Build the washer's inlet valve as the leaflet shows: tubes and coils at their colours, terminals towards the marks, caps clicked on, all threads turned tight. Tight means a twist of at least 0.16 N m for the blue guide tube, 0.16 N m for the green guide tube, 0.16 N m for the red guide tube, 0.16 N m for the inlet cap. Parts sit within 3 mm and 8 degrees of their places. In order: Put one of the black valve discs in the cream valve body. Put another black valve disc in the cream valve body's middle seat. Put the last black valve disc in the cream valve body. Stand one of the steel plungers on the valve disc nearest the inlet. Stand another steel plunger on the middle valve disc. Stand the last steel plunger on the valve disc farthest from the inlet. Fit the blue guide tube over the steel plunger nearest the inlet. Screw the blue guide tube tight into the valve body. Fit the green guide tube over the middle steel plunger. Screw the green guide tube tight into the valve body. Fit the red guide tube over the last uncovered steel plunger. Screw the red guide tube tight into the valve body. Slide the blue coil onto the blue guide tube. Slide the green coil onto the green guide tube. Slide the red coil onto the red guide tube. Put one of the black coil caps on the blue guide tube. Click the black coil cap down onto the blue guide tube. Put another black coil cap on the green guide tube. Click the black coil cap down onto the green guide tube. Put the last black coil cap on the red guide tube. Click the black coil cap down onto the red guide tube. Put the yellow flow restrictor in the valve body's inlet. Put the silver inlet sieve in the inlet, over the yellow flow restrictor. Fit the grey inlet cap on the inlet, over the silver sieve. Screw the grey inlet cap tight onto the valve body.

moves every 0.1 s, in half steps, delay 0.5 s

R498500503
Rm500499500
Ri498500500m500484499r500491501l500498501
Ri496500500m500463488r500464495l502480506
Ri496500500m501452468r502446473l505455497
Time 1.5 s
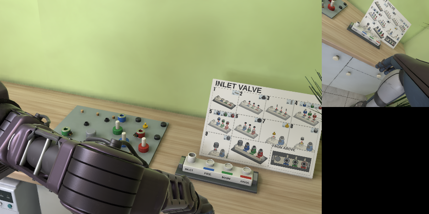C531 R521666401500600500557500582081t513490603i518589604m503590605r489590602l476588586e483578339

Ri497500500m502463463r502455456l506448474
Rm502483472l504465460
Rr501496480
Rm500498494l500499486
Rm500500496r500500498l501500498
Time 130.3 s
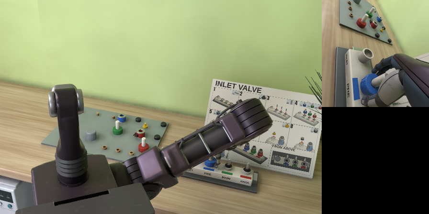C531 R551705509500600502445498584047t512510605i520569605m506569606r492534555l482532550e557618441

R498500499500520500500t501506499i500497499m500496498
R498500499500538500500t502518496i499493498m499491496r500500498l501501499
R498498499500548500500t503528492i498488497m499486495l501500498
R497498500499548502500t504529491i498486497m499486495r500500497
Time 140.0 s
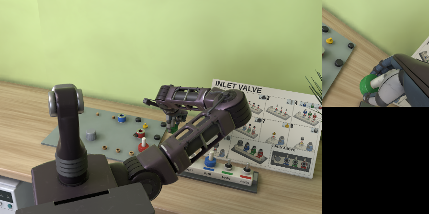C531 R519687532499600501549500587032t512515604i520560605m506561605r492535548l482534543e551624461

R598502443498532499500
R586508449498530499500
R572514459500526497500
R551524470500520497500
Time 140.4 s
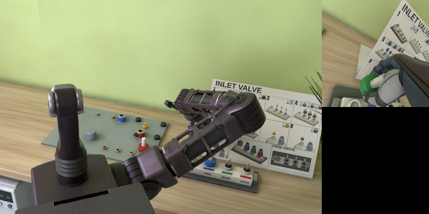C531 R539685520499600500567501574032t514515604i520560605m506561605r491535547l482535543e555617446

R530530482498512499500
R510528493498506499500
R501520498
R497514500t500521495r500501500l500501500
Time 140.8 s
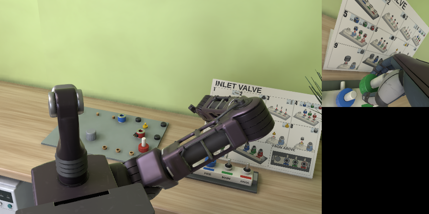C531 R559686509499600500582501557032t514515604i520560605m506561605r491535547l482535543e555614434

R497508500
hold
hold
hold
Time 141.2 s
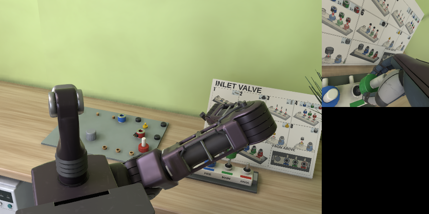C531 R567691504499600500587501549032t514515604i520560605m506561605r491535547l482535543e556615433

hold
R497500500
hold
R496500502
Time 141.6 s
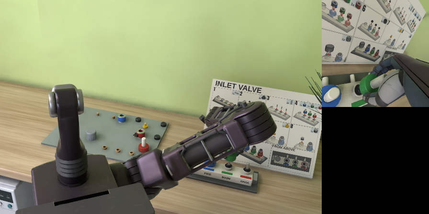C531 R567694504500600500587500549032t513515604i520560605m506561605r491536547l482535543e557616434

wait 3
R500500500500500503500
R501500498503500507500t502521495
R501504498
R498508499
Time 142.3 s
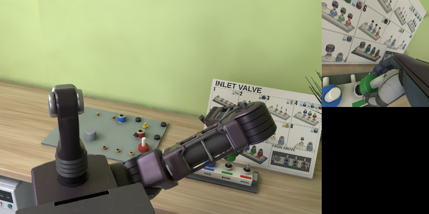C531 R567694504500600500587500549032t513515604i520560605m506561605r491536547l482535543e557616434

R497514500
R497518500
R497524500
R497526500
R494522501
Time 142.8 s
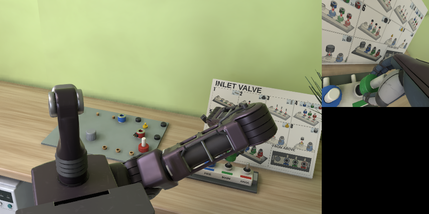C531 R567694504497600501587502549032t513515604i520560605m506561605r491536547l482535543e557616433

R494516501
R497510500
R500506500
R501506498
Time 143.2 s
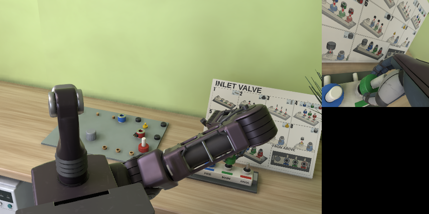C531 R567698504497600501587502549032t513515604i520560605m506561605r491536547l482535543e558618435

R501506498
R499504502
R497502500
R496502499
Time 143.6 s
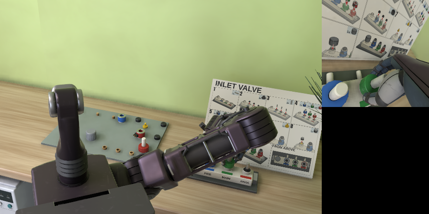C531 R567702505497600501587502549032t513515604i520560605m506561605r491536547l482535543e559620436

hold
hold
R497500500500510500500t502523494i498489497m499489496
R497500500500522500500
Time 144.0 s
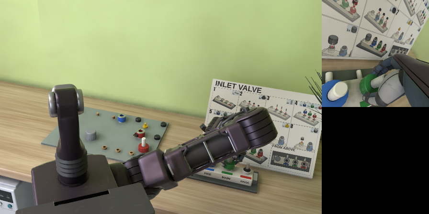C531 R567703505497600501587503549032t513515604i520560605m506561605r491536547l482535543e559621437

R498500499500532500500
R498498499500538500500
R498498499500540500500e497508528
R498500499499540502500e489494536
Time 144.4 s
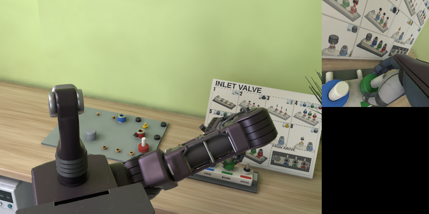C531 R567704505497600501587502549032t513515604i520560605m506561605r491536547l482535543e559621437

R496498499499538502500e482486541
R496498499500538500500e478484541
R497498500500540500500e475482541
R498498499500540500500e473482544
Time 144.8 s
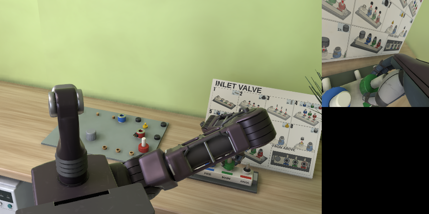C531 R567703505497600502595502530032t513515604i520560605m505560605r491536547l482535543e560623440

R497498500500540500500e471482543
R497498500500538500500e468482541
R497498500500538500500e465484541
R497498500500538500500e465484541
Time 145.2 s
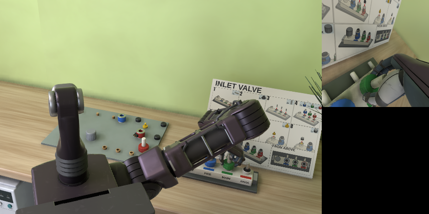C531 R567704505497600502600503502032t513515604i520560605m505560605r491536547l482535543e557621448

R497498500500538500500e465488541
R497498500500538500500e471496536
R497498500500538500500e474500533
R497498500500540500500e478504531
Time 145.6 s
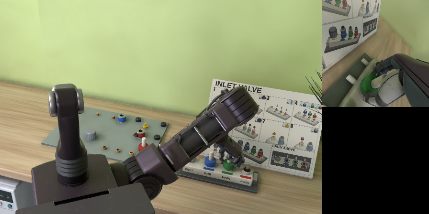C531 R567704505498600503596502473032t513515604i520560605m505560605r491536547l482535543e550617456

R497498500500540500500e475504531
R497498500502538501500e480506528
R497498500502538501500e480508528
R497498500500538500500e484512525
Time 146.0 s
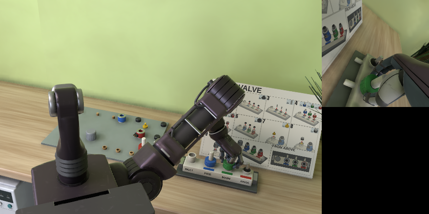C531 R567704505500600503585502448032t512516604i520560605m505561605r491536547l482535543e543614465

R497498500500540500500e483514527
R497498500500538500500
R497498500500538500500e498520516
R499498502502538501500
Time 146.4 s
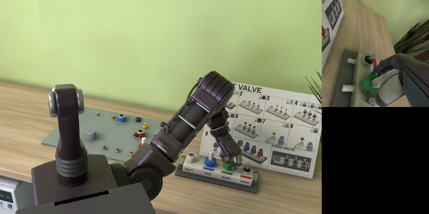C531 R567704504500600503567502426032t512516604i520560605m505561605r491536547l482535543e538615471

R499498502502534501500
R497498500500528500500e500516510
R497498500500518500500
hold
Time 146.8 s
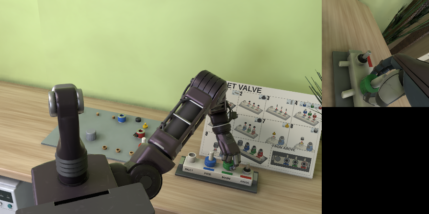C531 R567704504501600503544502410032t512516604i520560605m505561605r491536547l482535543e534617476

hold
Rt502516496i499490498m500490497
R499498502500498500500t501506499i500497499m500497499
R499498502497488500500t500499500i500501500m500501500
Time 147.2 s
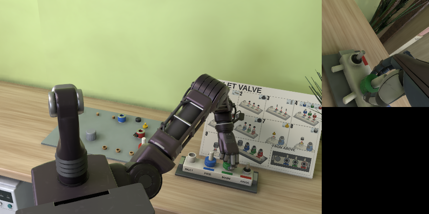C531 R567704504502600502521502402032t512516604i520561605m505562605r491536547l482535543e535620478

R499498502495474504500t500497500i500503500m500503500
R500498500496454502500t500495500i500504500m500504500
R501498498499434502500t500492500i500507500m500507500r500498502l500499503
R500498497500414500500t500495500r500499503e480454483
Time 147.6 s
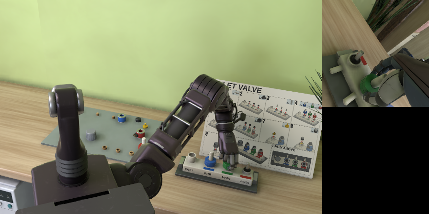C531 R567704504502600502518502402033t513516604i520561605m505562605r491536547l482535543e534621479

R498498496500402500500i500503500m500502500r500498506l500499503e500456466
R498498496500394500500e526462444
R500498497500394500500t500501500r500500502l501498503e542472432
R498498499501394498500r500500502e539476432
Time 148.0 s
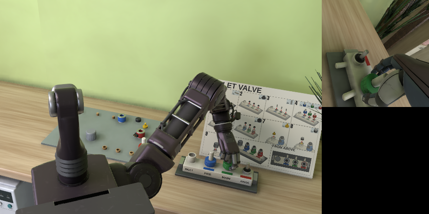C531 R567704505500600500541500409040t513513604i520565605m505566605r491536547l482535543e534620478

R498500499501394498500e542484429
R497500500501394498500l500500502
R497498500500394500500r500500502
R498498499500394500500
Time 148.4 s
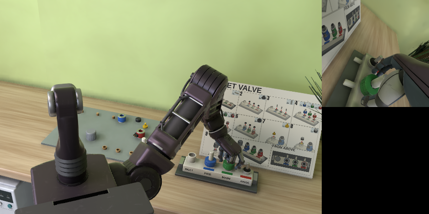C531 R567704505499600500590500457048t513509604i520570605m505569605r491534553l481534546e534611471

R498498499501396498500r500500501
R500498500501394498500
R500498500500394500500
R500500500500394500500
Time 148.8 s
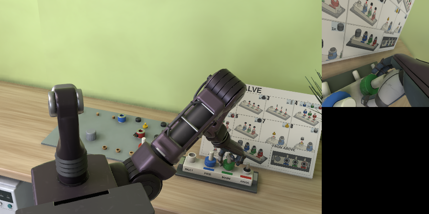C531 R567704505500600500595500532047t513510604i520570605m505569605r492534554l482533549e542607457

R498500499500394500500
R498500499500394500500
R498498499500394500500e530550507
R497498500500394500500
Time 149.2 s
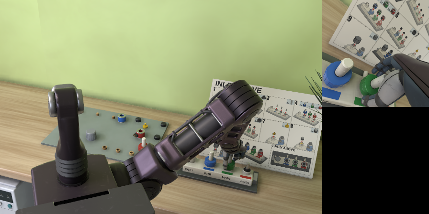C531 R567703505500600500546500589047t513510604i520570605m505569605r492534556l482533550e549607443

R497500500499394502500
R497500500499396502500
R496500499499402502500
R496500499500428500500
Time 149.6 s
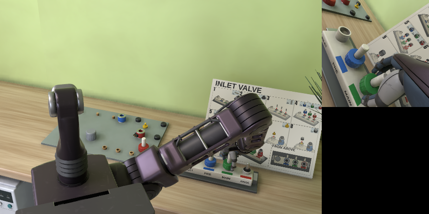C531 R567704505500600500471500596047t513510604i520570605m505569605r492534556l482533550e554613439

R496500499498456499500
R496498499498470499500
R498498499500474500500
R498498499500474500500e488502533
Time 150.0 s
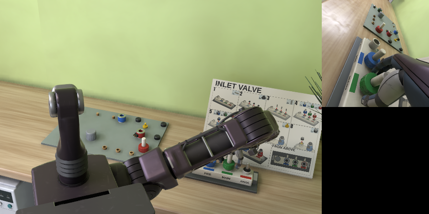C531 R567704505500600500413500549047t513510604i520570605m505569605r492534556l482533550e560626445

R497498500500478500500e477488545
R493500503
hold
hold
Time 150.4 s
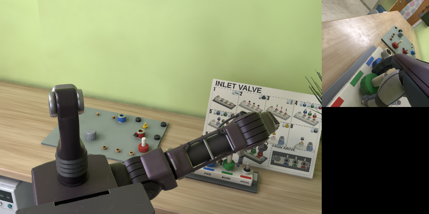C531 R567703505500600500402500518047t513510604i520570605m505569605r492534556l482533550e560633450

hold
hold
hold
R497498498
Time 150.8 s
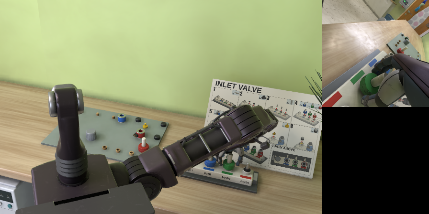C531 R567704505500600500400500506047t513510604i520570605m505569605r492534556l482533550e557632457

R498498496
hold
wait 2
R497500500t500505500i500495500m500495500
hold
